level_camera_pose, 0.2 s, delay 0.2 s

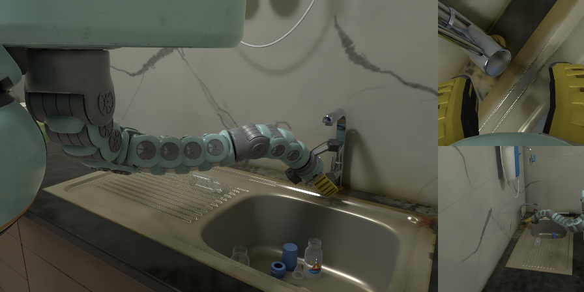R 285 332 838, 66 62 42, 23 37 -90, 59. Camera 580, 0 28 96, 100 -1 0
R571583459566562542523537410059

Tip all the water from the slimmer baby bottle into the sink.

R566598450563562547515550415058
